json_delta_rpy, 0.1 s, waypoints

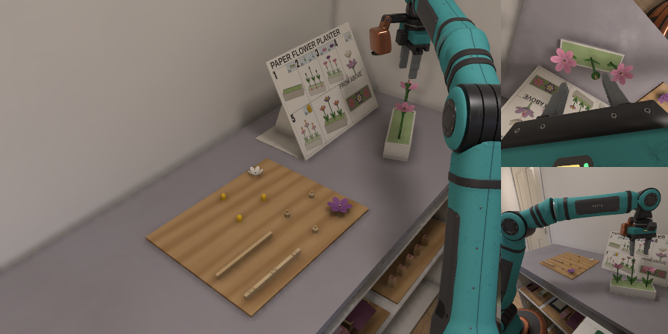R 749 -402 227, 0 0 -100, -94 33 0, 61. Camera -219 568 819, 73 -36 -58, -45 -89 -1

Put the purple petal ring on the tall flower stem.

{"arm": {"position": {"x": -50.1, "y": 84.0, "z": -21.4}, "rotation": {"roll": -0.1, "pitch": 0.0, "yaw": -4.5}, "grip": 0.58}}
